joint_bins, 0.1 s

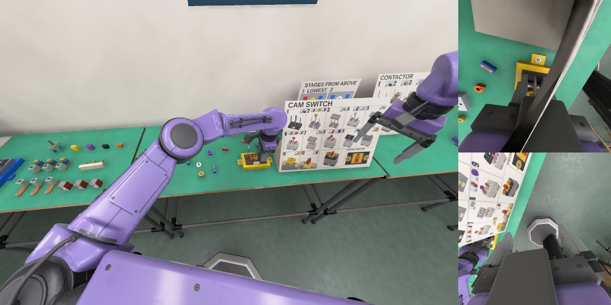R joints 149 60 44 97 77 118 -153, 480 -360 258, 0 0 -100, -64 -76 0, 94. L joints 101 -11 57 47 -31 -88 1, 574 -68 40, 0 1 -100, -96 -27 0, 29. Torso joints 725. Base. Camera 126 12 586, 63 10 -77, 16 -99 0

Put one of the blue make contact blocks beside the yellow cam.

128 128 128 128 128 128 128 255 128 128 128 128 128 128 128 118 128 128 128 128
